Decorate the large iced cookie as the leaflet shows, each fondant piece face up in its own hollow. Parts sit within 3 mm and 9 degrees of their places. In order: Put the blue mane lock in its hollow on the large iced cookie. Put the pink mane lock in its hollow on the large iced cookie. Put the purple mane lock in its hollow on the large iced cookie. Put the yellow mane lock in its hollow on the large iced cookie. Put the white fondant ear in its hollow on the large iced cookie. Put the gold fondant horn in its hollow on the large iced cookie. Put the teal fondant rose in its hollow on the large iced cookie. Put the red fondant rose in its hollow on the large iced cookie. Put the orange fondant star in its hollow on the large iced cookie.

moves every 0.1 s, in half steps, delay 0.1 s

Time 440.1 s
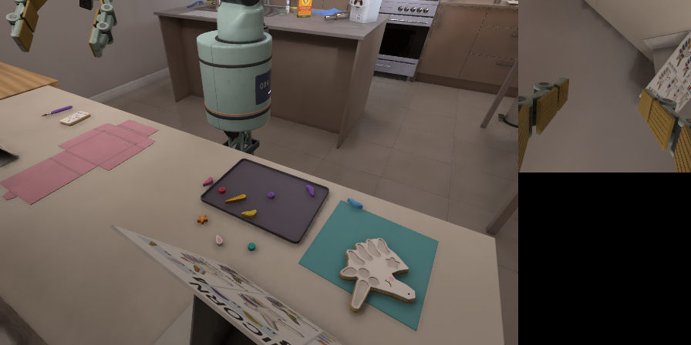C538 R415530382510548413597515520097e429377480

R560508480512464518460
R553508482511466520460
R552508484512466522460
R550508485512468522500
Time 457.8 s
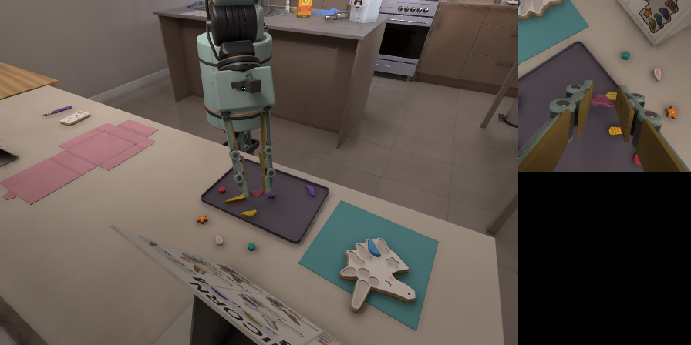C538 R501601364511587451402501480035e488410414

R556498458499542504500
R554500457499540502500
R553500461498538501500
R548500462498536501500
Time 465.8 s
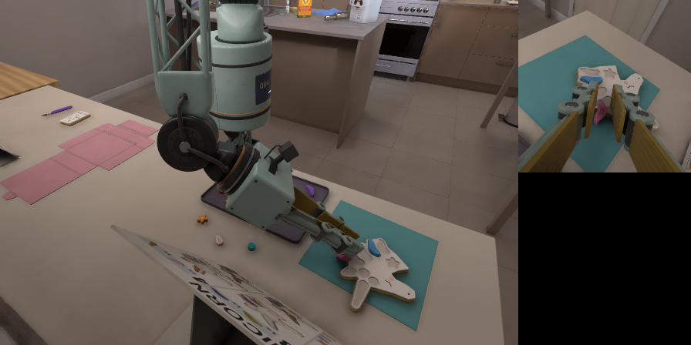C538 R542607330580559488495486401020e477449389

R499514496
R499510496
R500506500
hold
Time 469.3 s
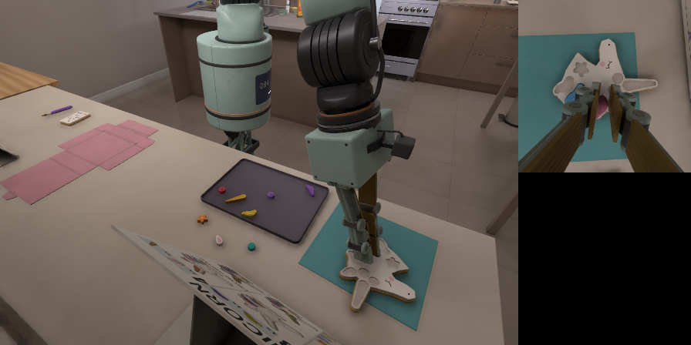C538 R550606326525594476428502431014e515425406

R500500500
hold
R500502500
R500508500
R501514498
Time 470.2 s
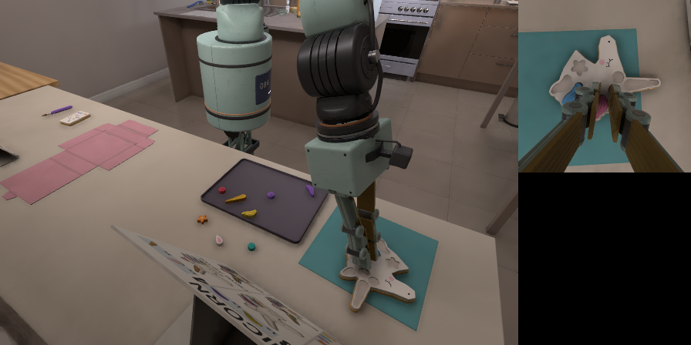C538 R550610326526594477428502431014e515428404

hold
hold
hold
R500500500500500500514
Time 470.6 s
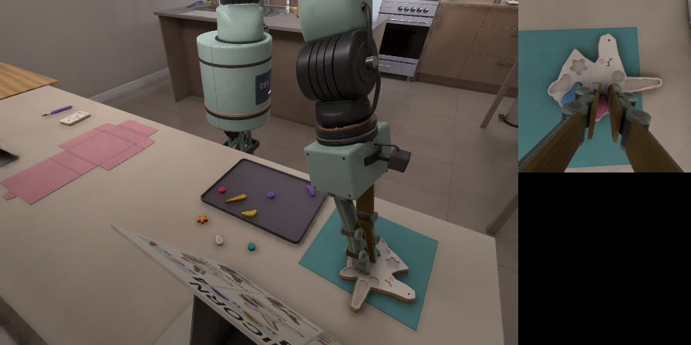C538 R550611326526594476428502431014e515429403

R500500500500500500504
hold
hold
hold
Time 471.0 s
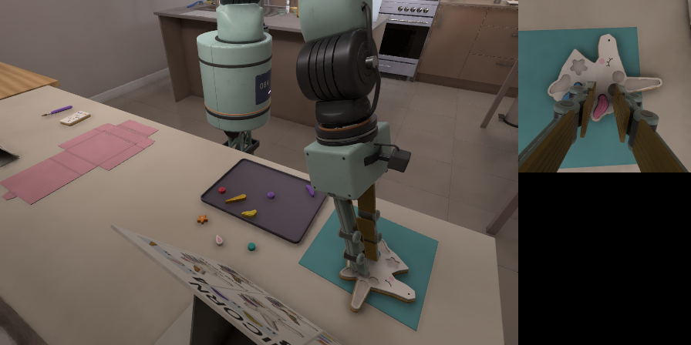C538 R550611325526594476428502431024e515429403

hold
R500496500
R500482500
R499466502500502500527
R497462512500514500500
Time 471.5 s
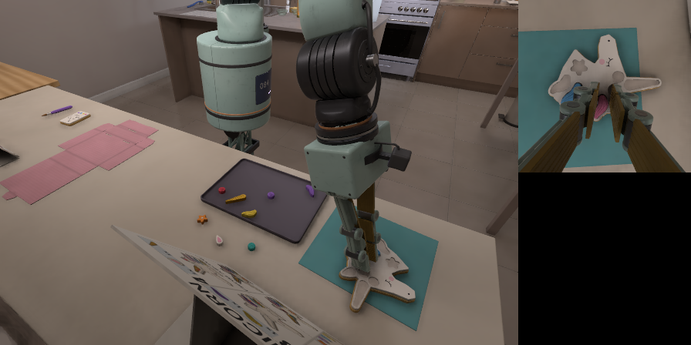C538 R550610325526594476428502431018e515428404

R491468523500526500500
R492478529500534500500
R491486533499538502500
R490496535499538504500
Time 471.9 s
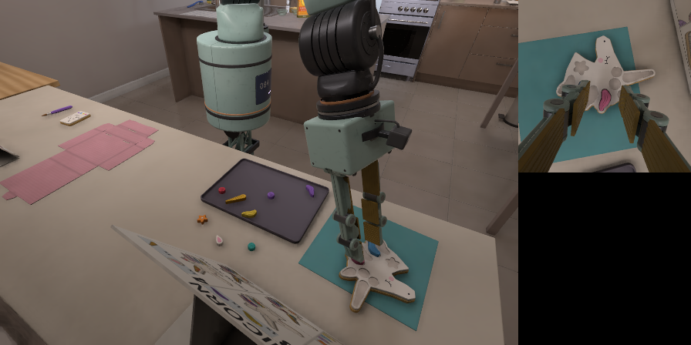C538 R549603329522593472418502443045e516421409

R490498535498538506500
R490500537498538508500
R489504538498536508500
R488504540495536509500
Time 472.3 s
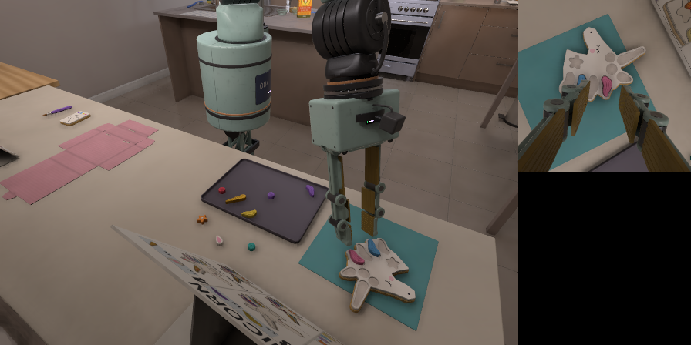C538 R547601335512593466406500467045e522416414

R488504542493538509500
R489504545493538509500
R488504542493538509500
R486504542493538509500
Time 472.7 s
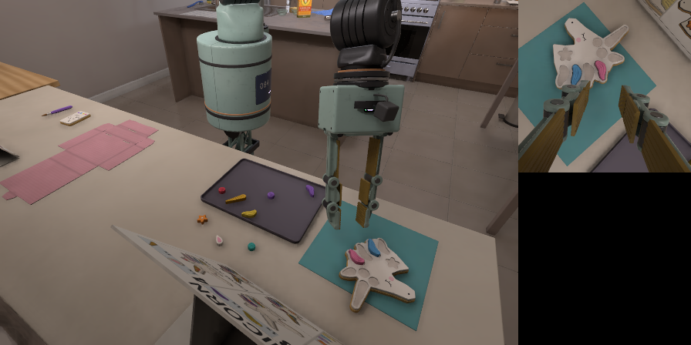C538 R545601343499592461400496493045e529414419

R488504540495538509500
R488504540496540507500
R488504540496540507500
R488504540495540505500
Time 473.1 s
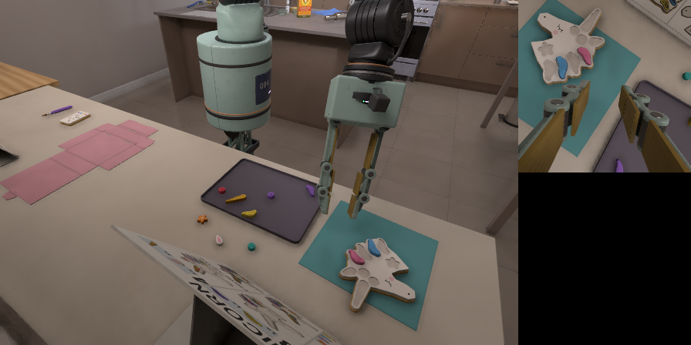C538 R542601350485590460402492520045e538414423

R489506538495540503500
R488506536496540499500
R488504536498540499500
R488502536499540498500
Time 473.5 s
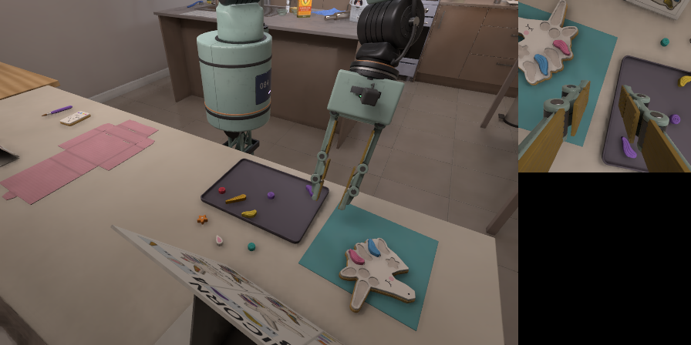C538 R540601358473589462412493547045e544415425

R490504537499538498500
R488504536497538497500
R488506536499540498500
R490504535499540498500
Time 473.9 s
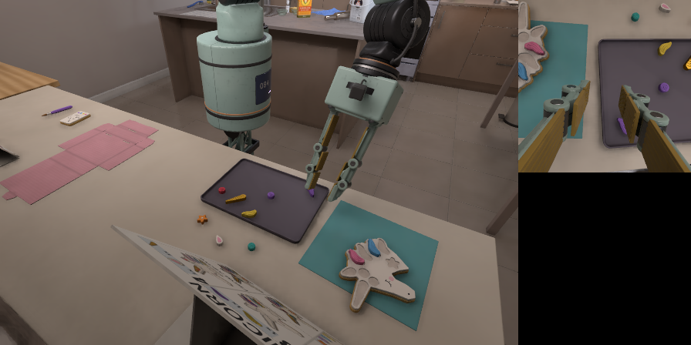C538 R537602366466589468428497569045e547415426

R490506535498540499500
R491508537498538501500
R491510537497538503500
R491510533499534504500
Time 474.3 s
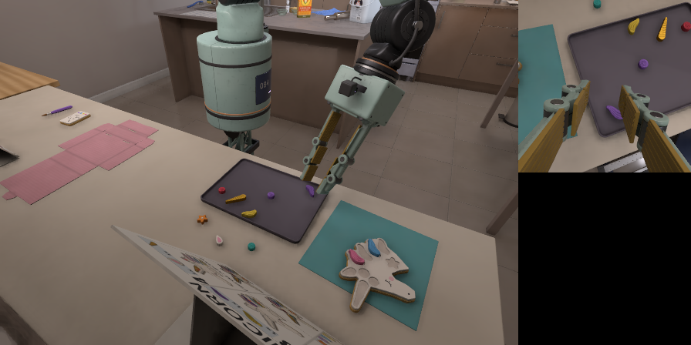C538 R535603373460588476450500586045e550417426

R492514527499528504500
R495518517501520504500
R499518510501512504500
R499512502
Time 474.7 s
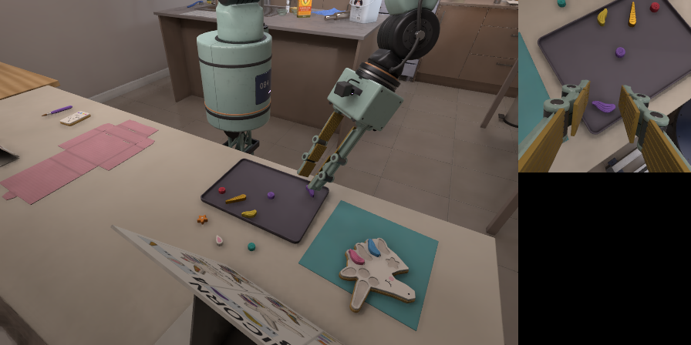C538 R534606379454587484468501595045e553420425

R499506502
hold
hold
R500508500500502500500
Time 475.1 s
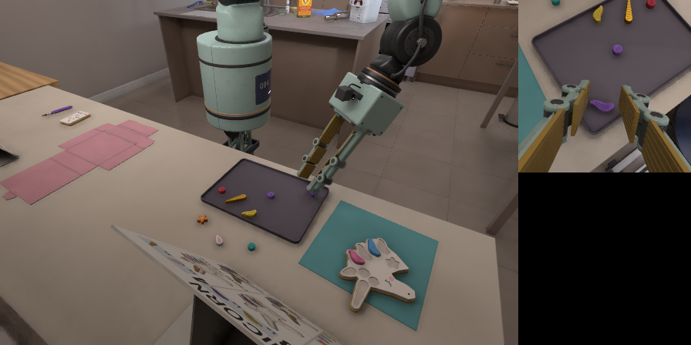C538 R534607379452587485470500595045e554422424

R501516498
R501522498
R500518500
R500514500
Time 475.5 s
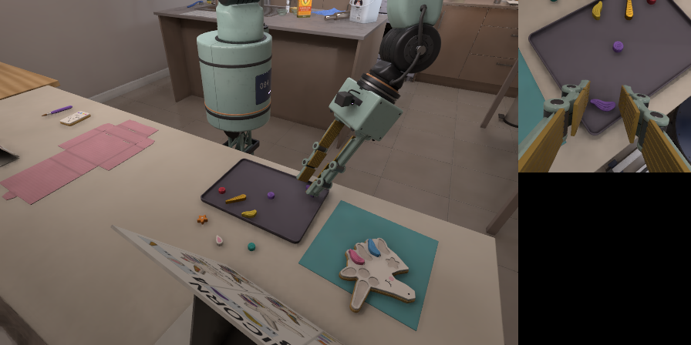C538 R534611379452586486471500596045e555425423

R500510500
R500506500
hold
hold
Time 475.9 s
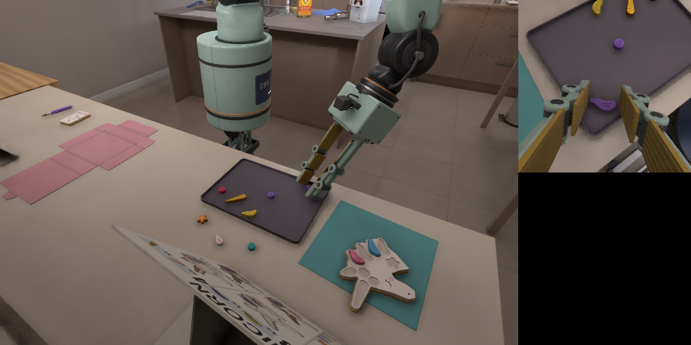C538 R534612379452587486471500596045e556426422

R500500500500500500489
hold
hold
hold
hold
R500500500500500500493
R500500500500500500504
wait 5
R500482500
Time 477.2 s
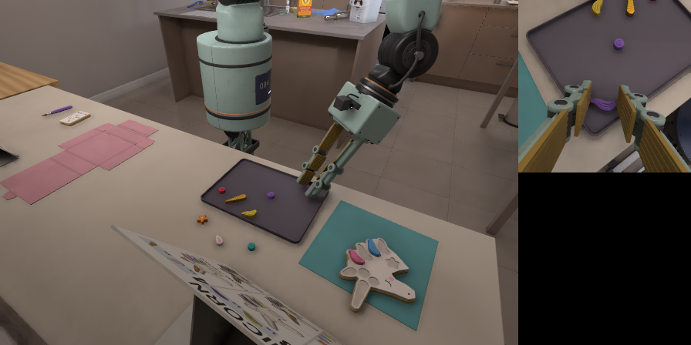C538 R534612379452587486471500596039e556426421

R501466498501496498500
R502460492504486495500
R504470485505474491500
R504480478507466491500
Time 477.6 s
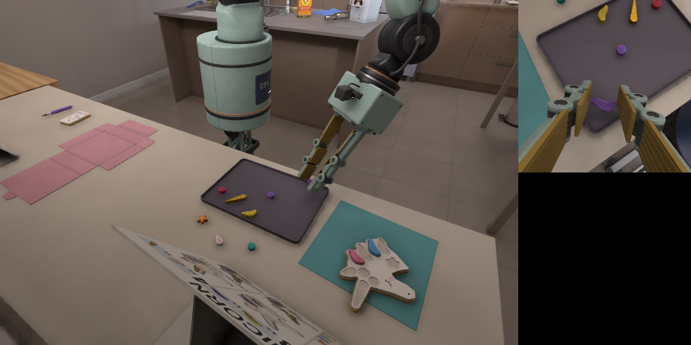C538 R534606378455588483465500594039e553421424

R507484475507462491500
R507490475508462494500
R509494476506462493500
R509494476505462495500
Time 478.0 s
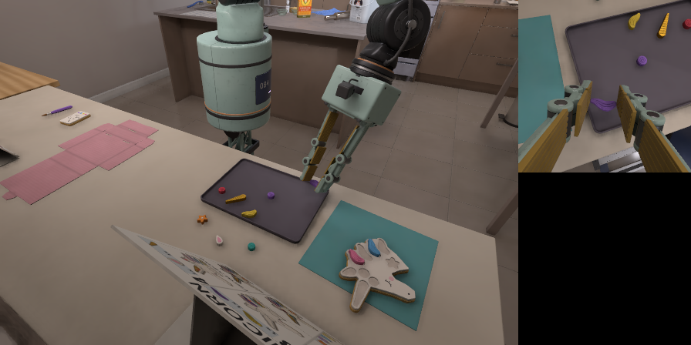C538 R536604373464591478441497581039e547416426

R509494476505460495500
R509496477505460495500
R509496477505460495500
R511496476505460497500
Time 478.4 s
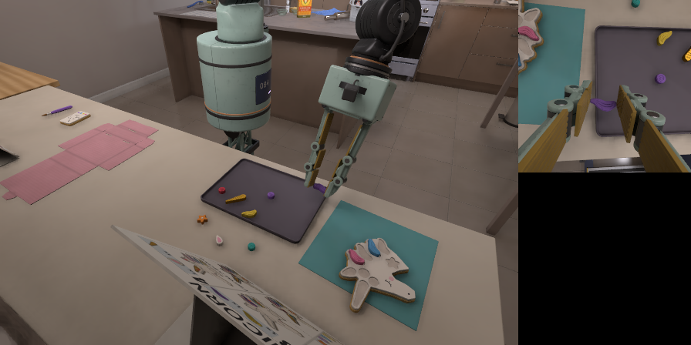C538 R537603368474593473421495561039e542413426

R511496476505460497500
R511496476503462497500
R511496476503462497500
R511496476502460499500
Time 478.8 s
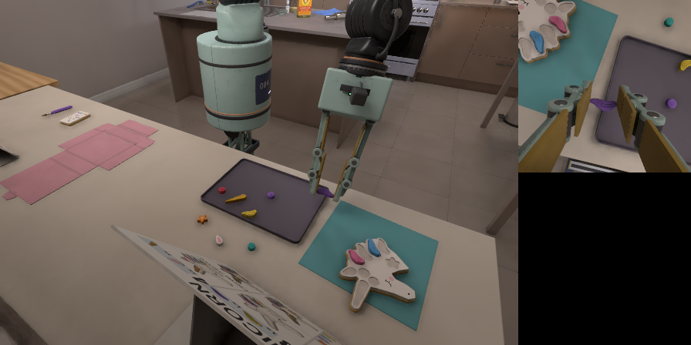C538 R540602364483594470407495537039e538412425

R511498476502460499500
R511498476503460497500
R511496476503460497500
R510496478503460497500
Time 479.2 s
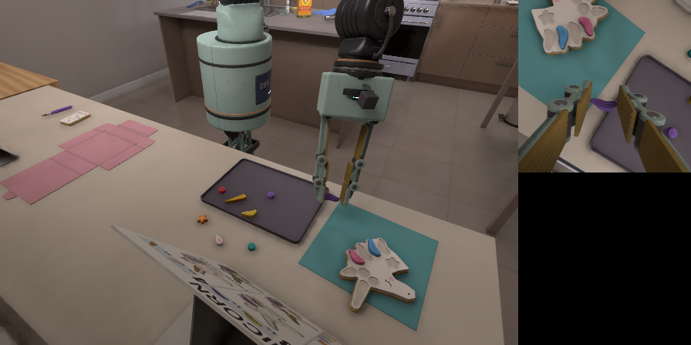C538 R542602359492595469401494508039e533411423

R511496476503462497500
R511498476504462495500
R511498476504460495500
R511496476502460492500
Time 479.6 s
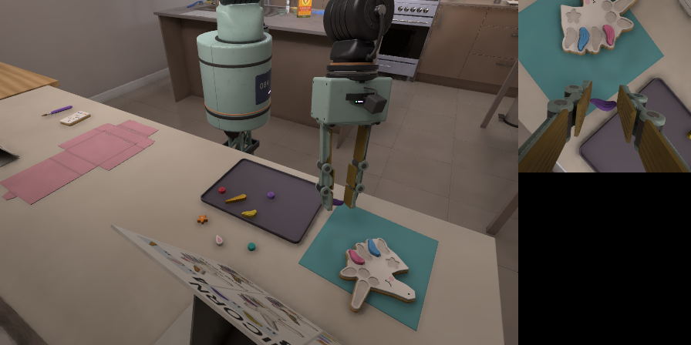C538 R544602355502596471402496480039e528411421

R510496478502460492500
R513494470500460492500
R507502481502462492500
R510490472499462489500
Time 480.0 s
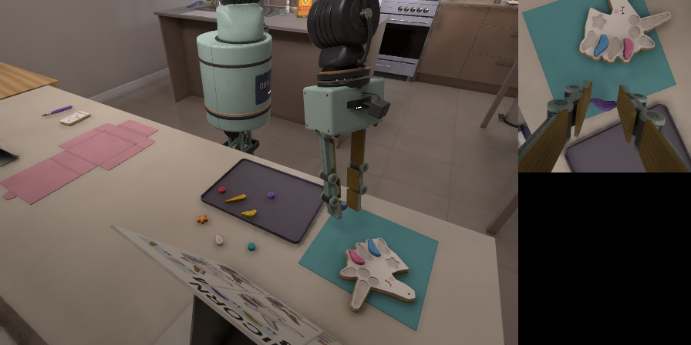C538 R547600348514595472412499453039e522413418

R513488462497460489500
R504510501505462489500
R511492468498464487500
R508500479499460487500
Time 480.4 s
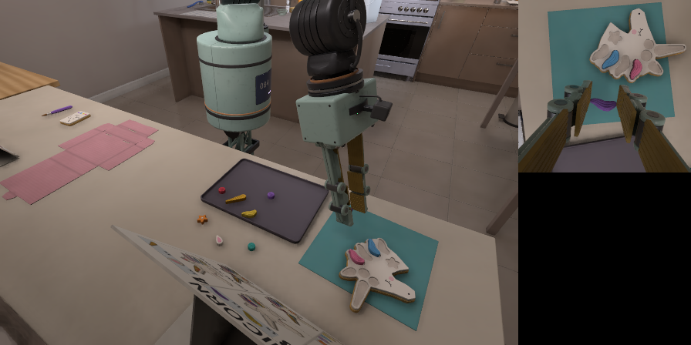C538 R548602347526594480428505431039e515414414

R509500477499462489500
R507500481497462489500
R507500481497462489500
R507502481497462489500
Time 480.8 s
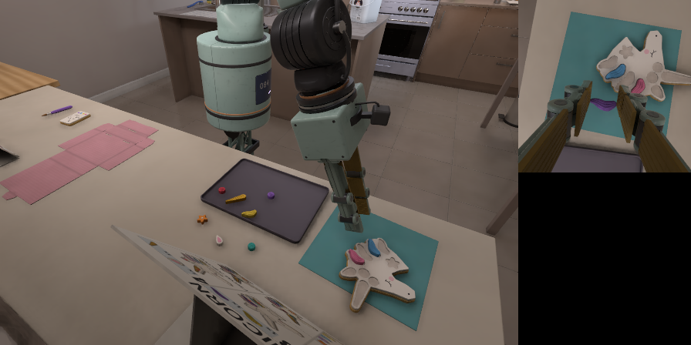C538 R550601343537592487450508414039e509419409

R507502481497462489500
R507502481497462489500
R506502481496462491500
R505502483496462493500
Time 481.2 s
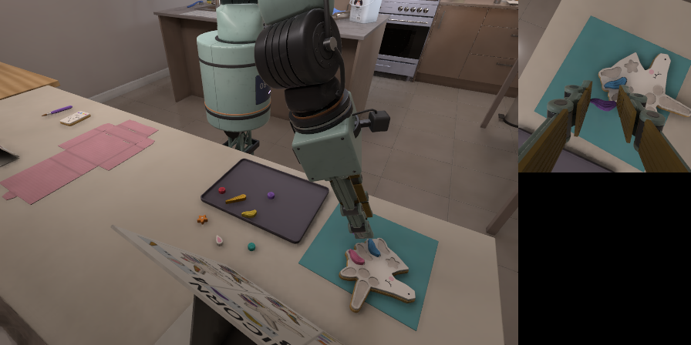C538 R551602339545589497477509403039e505425404

R509504484494462492500
R507504483494462492500
R507506483493462494500
R507506483493462494500
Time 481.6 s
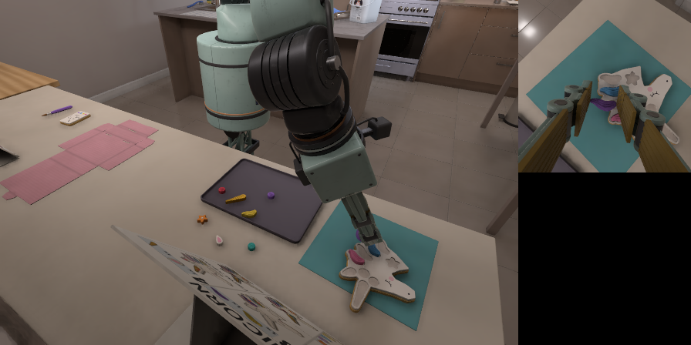C538 R552602336548588507505506400039e503432399

R507506483493462496500
R504508485495466496500
R505510489495472496500
R504514493497480497500
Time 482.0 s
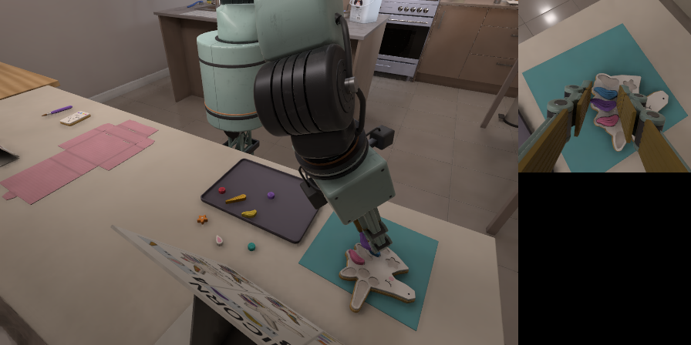C538 R554604332547587517531502405039e504439395

R504516495496488499500
hold
R500504500
hold
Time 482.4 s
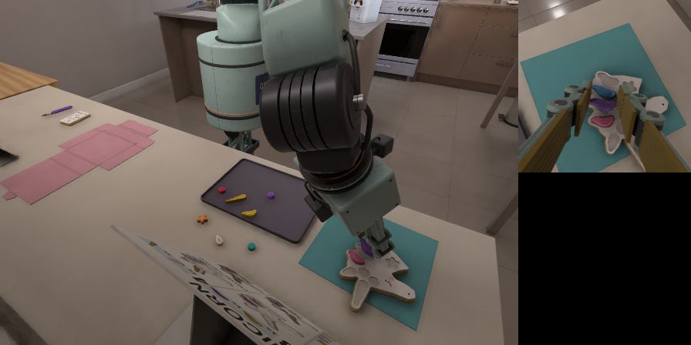C538 R554606332546587519538500408039e505444392

hold
R500506500
R500512500
R500518500
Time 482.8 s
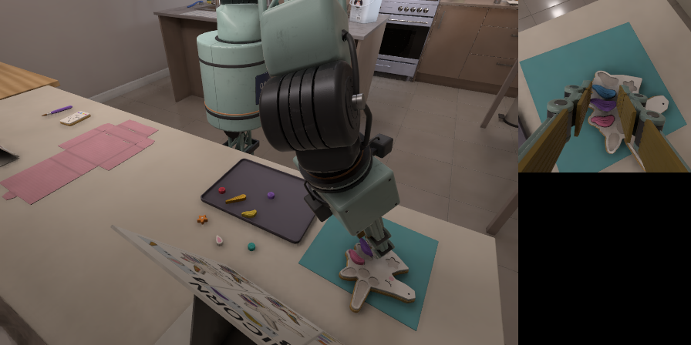C538 R554607332546587518538500407039e505444393

R500516500
R500512500
R500508500500500500500
R500504500
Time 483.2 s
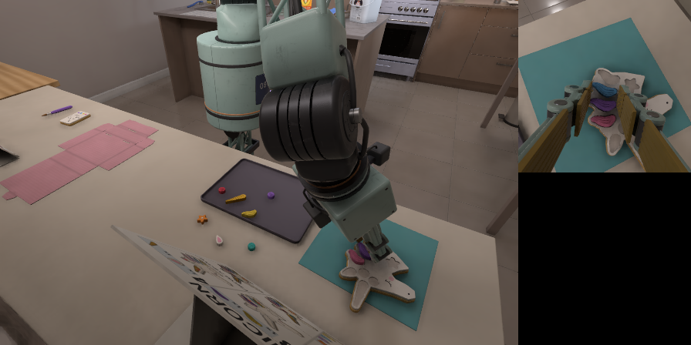C538 R554610332546587519538500407039e505446391

hold
hold
R500500500500500500515
R500500500500500500505
hold
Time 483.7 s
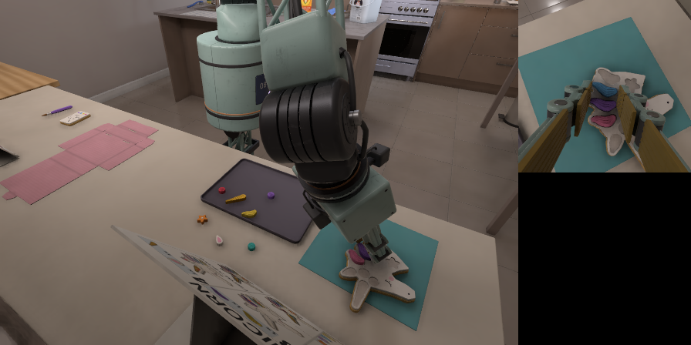C538 R554610332546587519538500407041e505446391

hold
hold
hold
hold
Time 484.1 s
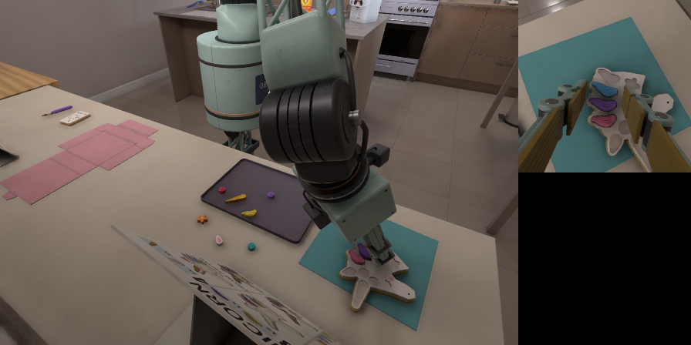C538 R554610332546587519538500407049e505446391

hold
R500490500
R500476500
R485462508500500500477
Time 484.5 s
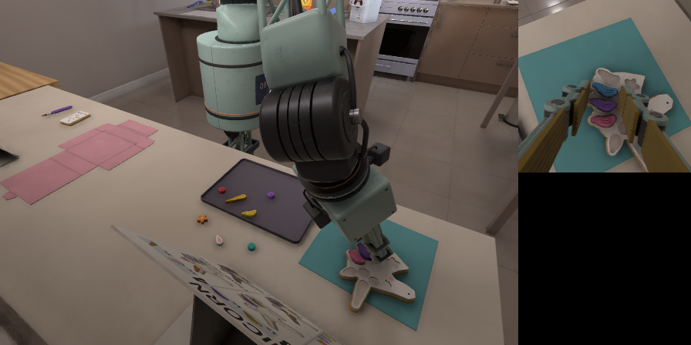C538 R554609332546587519538500407044e505446391

R457458521499498502500
R427464535500496500500
R411478543504494499500
R401492549509494498500
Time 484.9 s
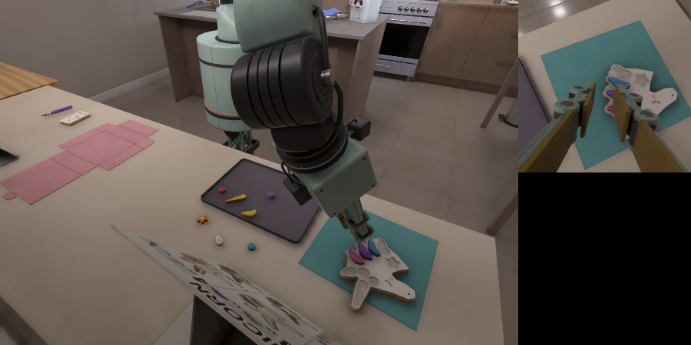C538 R544601337546587518539499408022e500437395

R399498548509494498500
R400500550505496504500
R402504553499498510500
R403508555491498516500
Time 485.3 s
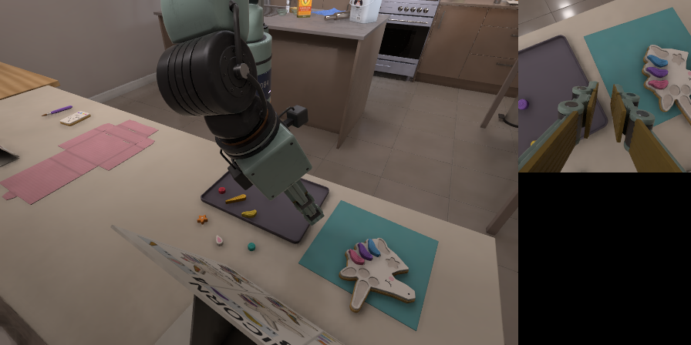C538 R524601347546586521541501409021e486433397

R403510555488498521500
R411514549490498522500
R423518543494496519500
R444522530498496514500
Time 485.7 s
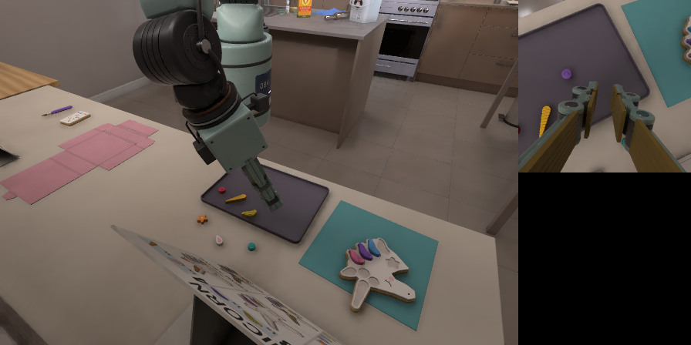C538 R505603357536592513541497409021e478423404

R468526518
R487522509504498507500
hold
hold
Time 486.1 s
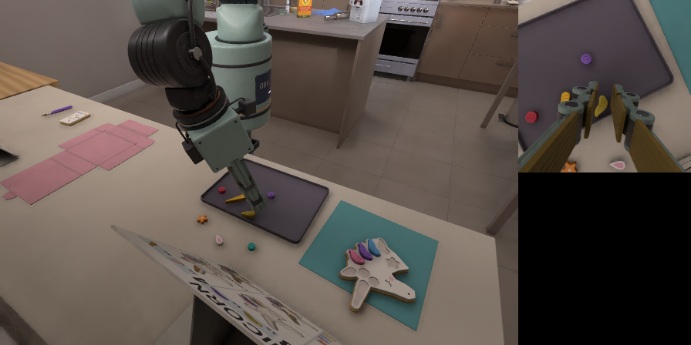C538 R498608360532594514542499409021e475424404

hold
hold
R501510498
R501518498
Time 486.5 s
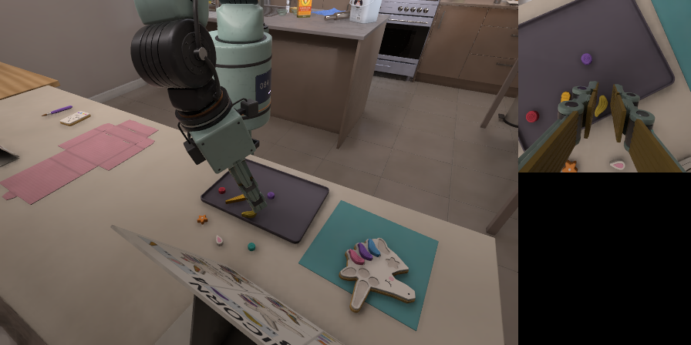C538 R499607360531594515542500409021e476424404

R501524498
R500522500
R500518500
R500512500
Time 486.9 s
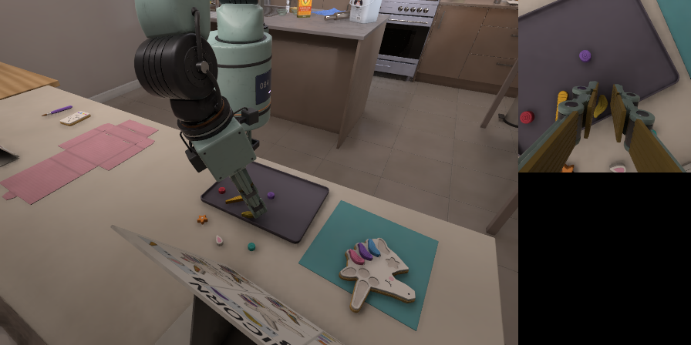C538 R499612360531594515543500410021e476427402

R500504500
hold
hold
R500500500500500500489
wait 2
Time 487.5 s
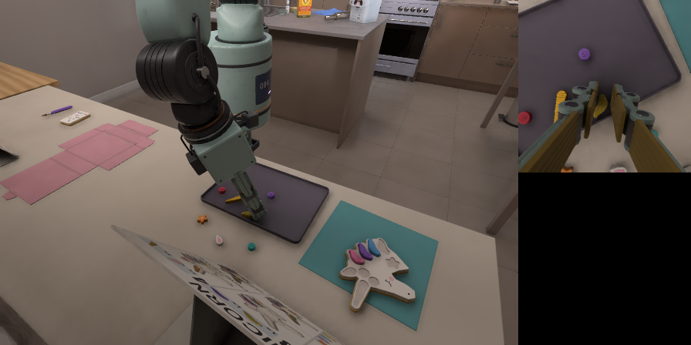C538 R499613360531594515543500410021e476428401

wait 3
R500500500500500500495
hold
hold
R500482500
R499464502498502499500
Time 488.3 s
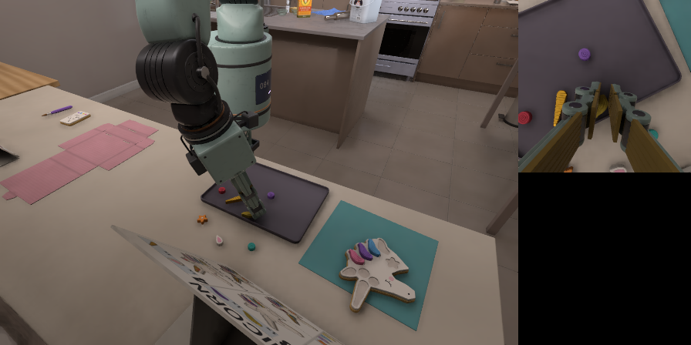C538 R499613360531594515543500410014e476428401

R499458502497514495500
R500470500498526491500
R501484498499534487500
R500490500500538485500
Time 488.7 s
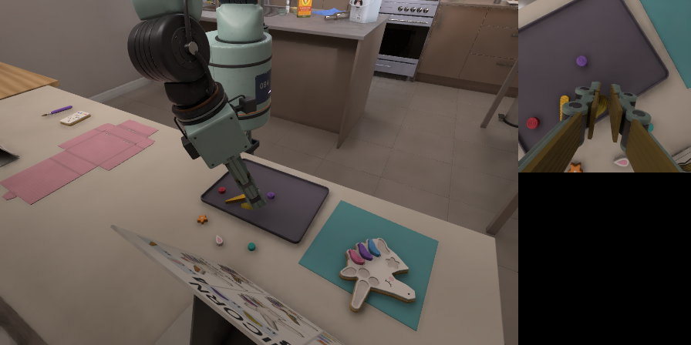C538 R499606360535593509531498405014e475422405

R498494499500540485500
R498494499499538487500
R500496500499538489500
R499498498501540490500
